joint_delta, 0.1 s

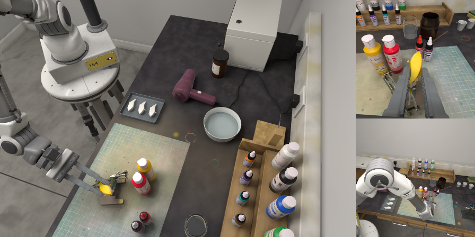R joints 19 42 -5 111 101 52 37, 598 -47 107, 67 53 -52, 58 -81 -8, 20. Torso joints 309. Camera 862 87 735, -49 21 -84, 45 89 -4

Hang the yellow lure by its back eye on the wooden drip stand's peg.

R499497500500497494519480
